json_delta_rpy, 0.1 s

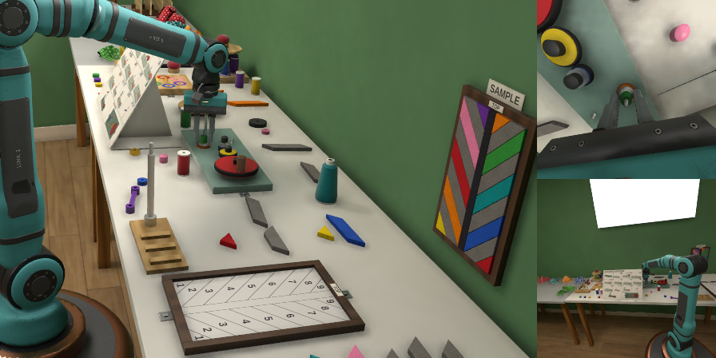R 575 66 48, 0 0 -100, -83 56 0, 26. Base. Camera -342 -1340 690, 58 71 -41, 79 -60 8

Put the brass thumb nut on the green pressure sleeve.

{"arm": {"position": {"x": -0.8, "y": -0.3, "z": 11.2}, "rotation": {"roll": 0.0, "pitch": 0.0, "yaw": -1.2}}}
